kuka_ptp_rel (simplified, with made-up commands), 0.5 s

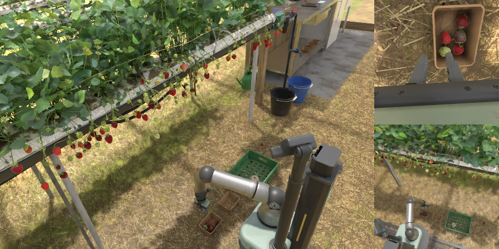R joints -22 76 -20 93 50 28 55, 511 47 145, -11 0 -99, -99 -5 11, 30. Torso joints 81. Camera -229 894 1781, 56 -58 -59, -75 -65 -8

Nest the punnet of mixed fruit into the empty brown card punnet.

PTP_REL {A1 -1.83, A2 0.68, A3 -0.61, A4 -1.34, A5 0.52, A6 1.29, A7 4.28}
